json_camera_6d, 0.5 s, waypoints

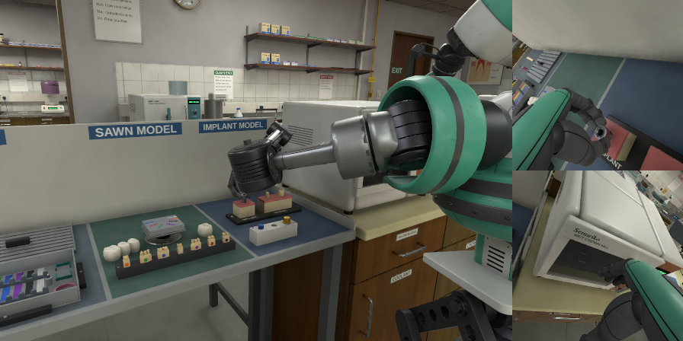R 455 -144 925, -2 97 24, -14 -24 96, 96, tips 15 -12 123, 21 106 124, 4 106 125, -13 107 122, -28 104 102. L -36 74 1049, -1 97 25, 100 1 -1, 15, tips 16 -34 124, 24 -64 126, 6 -64 124, -10 -43 56, -22 -42 51. Base. Camera 411, 2 -97 -24
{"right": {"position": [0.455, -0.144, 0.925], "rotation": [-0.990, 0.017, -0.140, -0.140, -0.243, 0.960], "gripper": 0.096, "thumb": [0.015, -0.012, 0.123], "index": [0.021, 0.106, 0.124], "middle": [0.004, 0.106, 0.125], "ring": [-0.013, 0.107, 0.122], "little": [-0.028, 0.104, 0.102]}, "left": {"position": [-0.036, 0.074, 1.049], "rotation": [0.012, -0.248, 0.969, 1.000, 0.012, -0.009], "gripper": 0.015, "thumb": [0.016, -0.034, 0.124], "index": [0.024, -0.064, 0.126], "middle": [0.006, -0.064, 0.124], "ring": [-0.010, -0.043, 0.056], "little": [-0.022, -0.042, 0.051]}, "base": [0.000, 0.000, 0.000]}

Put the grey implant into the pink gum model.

{"right": {"position": [0.454, -0.144, 0.926], "rotation": [-0.990, 0.017, -0.140, -0.139, -0.243, 0.960], "gripper": 0.096, "thumb": [0.015, -0.012, 0.123], "index": [0.021, 0.106, 0.124], "middle": [0.004, 0.106, 0.125], "ring": [-0.013, 0.107, 0.122], "little": [-0.028, 0.104, 0.102]}, "left": {"position": [-0.036, 0.078, 1.050], "rotation": [0.009, -0.244, 0.970, 1.000, 0.006, -0.008], "gripper": 0.001, "thumb": [0.017, -0.043, 0.121], "index": [0.023, -0.060, 0.124], "middle": [0.006, -0.060, 0.123], "ring": [-0.011, -0.044, 0.055], "little": [-0.021, -0.041, 0.051]}, "base": [0.000, 0.000, 0.000]}
